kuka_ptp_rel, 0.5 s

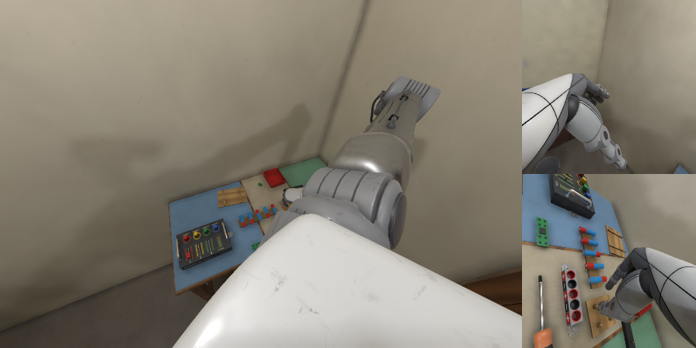R joints -30 94 -53 111 -66 -32 131, 212 -516 112, 3 -20 -98, 98 21 -1, 13, tips 15 30 134, 16 71 135, 7 47 80, -11 44 71. L joints -21 79 95 121 -75 98 -105, 280 417 757, 50 -55 -67, -80 -59 -11, 104, tips 9 10 133, 25 -112 135, 7 -113 135, -11 -113 131. Torso joints 905. Base. Head -58 47. Camera 93 -67 821, 36 -57 -74, -84 -54 0

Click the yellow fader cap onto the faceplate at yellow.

R: PTP_REL {A1 -5.79, A2 1.26, A3 0.02, A4 -0.83, A5 12.27, A6 -8.75, A7 6.26}
